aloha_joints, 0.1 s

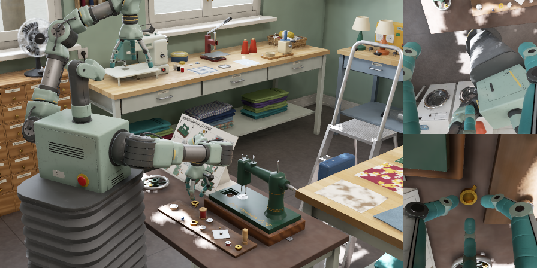R joints 73 26 -93 76 -126 91 72, 549 -150 50, -4 4 -100, -66 75 6, 38, tips 0 -27 147, 24 13 147, -23 14 147. L joints 152 7 -107 63 -89 144 -89, 374 27 664, 0 0 -100, 0 -100 0, 142, tips 0 82 147, 71 -41 147, -71 -41 147. Torso joints 416. Base. Camera -1290 -1135 1150, 83 43 -36, 46 -89 0
[2.646, 0.121, -1.870, 1.105, -1.545, 2.514, -1.552, 1.00, 0.000, 0.082, 0.147, 0.071, -0.041, 0.147, -0.071, -0.041, 0.147, 1.274, 0.460, -1.619, 1.327, -2.199, 1.581, 1.263, 0.27, 0.000, -0.027, 0.147, 0.024, 0.013, 0.147, -0.023, 0.014, 0.147, 0.416, 0.000, 0.000, 0.000]

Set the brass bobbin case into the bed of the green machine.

[2.646, 0.121, -1.870, 1.104, -1.545, 2.514, -1.553, 1.00, 0.000, 0.082, 0.147, 0.071, -0.041, 0.147, -0.071, -0.041, 0.147, 1.231, 0.448, -1.611, 1.291, -2.213, 1.539, 1.286, 0.27, 0.000, -0.028, 0.147, 0.024, 0.014, 0.147, -0.024, 0.014, 0.147, 0.416, 0.000, 0.000, 0.000]
